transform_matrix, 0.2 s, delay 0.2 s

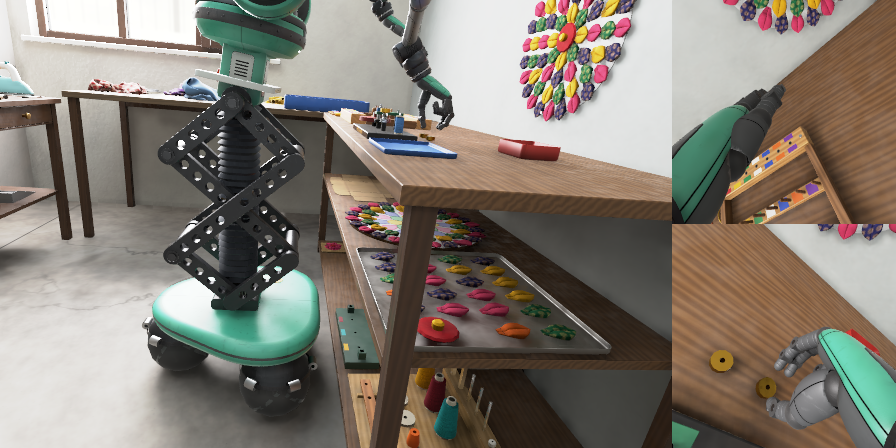R 518 13 848, 0 0 -100, 100 -1 0, 32, tips 15 23 125, 24 71 125, 7 71 125, -10 40 66, -21 39 59. L 471 392 1053, 0 0 -100, -100 0 0, 29, tips 56 -104 74, 27 -143 97, 5 -153 102, -18 -145 97, -39 -121 88. Base. Camera 144 -1160 916, 10 94 -31, 99 -7 9
right matrix: 0.014 1.000 0.001 0.518 1.000 -0.014 0.000 0.013 0.000 0.001 -1.000 0.848; gripper: 0.032; thumb: 0.015 0.023 0.125; index: 0.024 0.071 0.125; middle: 0.007 0.071 0.125; ring: -0.010 0.040 0.066; little: -0.021 0.039 0.059
left matrix: -0.001 -1.000 -0.004 0.471 -1.000 0.001 0.001 0.392 -0.001 0.004 -1.000 1.053; gripper: 0.029; thumb: 0.056 -0.104 0.074; index: 0.027 -0.143 0.097; middle: 0.005 -0.153 0.102; ring: -0.018 -0.145 0.097; little: -0.039 -0.121 0.088
base: 0.000 0.000 0.000

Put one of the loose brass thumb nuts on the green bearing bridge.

right matrix: -0.001 1.000 0.002 0.518 1.000 0.001 0.005 0.013 0.005 0.002 -1.000 0.841; little: -0.021 0.039 0.060
left matrix: -0.001 -1.000 -0.003 0.471 -1.000 0.001 0.001 0.392 -0.001 0.003 -1.000 1.053; gripper: 0.030; index: 0.027 -0.144 0.096; little: -0.040 -0.123 0.085
